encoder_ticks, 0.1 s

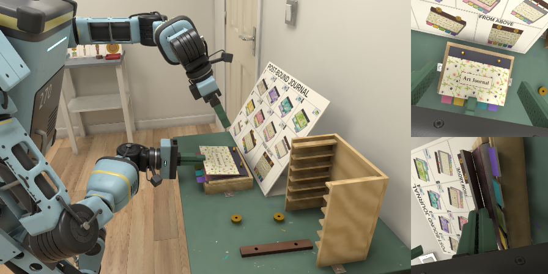R joints 42 18 -73 103 -56 -74 -4, 484 -41 62, 99 -1 -13, -13 1 -99, 2. L joints 109 7 -90 87 64 -86 -99, 548 -35 199, 41 0 -91, 0 -100 0, 110. Torso joints 450. Base. Camera 390 -822 543, 12 88 -46, 99 -16 -3
2531,2257,1219,3222,1411,1207,2007,2,3287,2129,1024,3043,2776,1073,924,110,450,0,0,2048

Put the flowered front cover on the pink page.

2531,2257,1219,3222,1410,1207,2007,14,3287,2128,1024,3043,2776,1073,924,110,450,0,0,2048
